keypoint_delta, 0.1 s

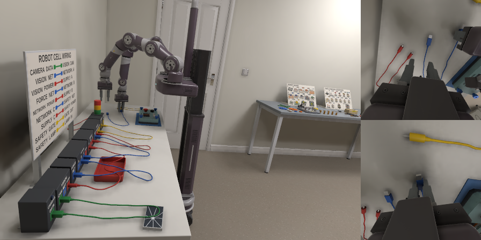R -405 499 1708, -1 100 0, 89 1 46, 15. L -492 395 1583, 1 100 0, 93 -1 36, 35. Base. Camera 1322, 3 29 96, 99 -12 0

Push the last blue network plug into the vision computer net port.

R507470501512500506487500493 L509533524499500500499500500 B500500500
